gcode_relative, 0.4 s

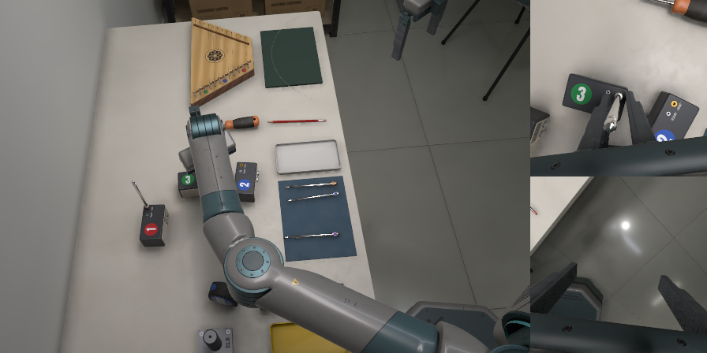R 721 -334 212, 0 0 -100, 0 -100 0, 128. L 841 286 67, 23 -4 -97, -17 -98 0, 23. Camera 228 550 1126, 41 -30 -86, -64 -77 -4

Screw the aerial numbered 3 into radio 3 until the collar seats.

T1 G91 G1 X-0.1 Y-0.2 Z0.1
T2 G91 G1 X0.1 Y-2.0 Z3.0 A0.0 B0.0 C10.7 S22.6
